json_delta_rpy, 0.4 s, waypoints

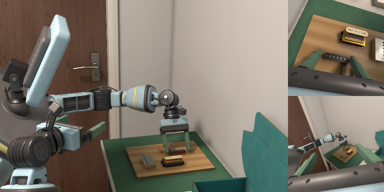R 386 -140 1132, 38 92 -7, 93 -38 3, 110. L 665 289 833, 18 -57 -80, -95 -30 0, 80. Camera 599 -1050 1552, -5 94 -35, 100 6 1

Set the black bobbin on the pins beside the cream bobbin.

{"right": {"position": {"x": -0.1, "y": -0.1, "z": 0.0}}, "left": {"position": {"x": 0.0, "y": -0.1, "z": -3.9}, "rotation": {"roll": 0.0, "pitch": 0.0, "yaw": -0.5}}}
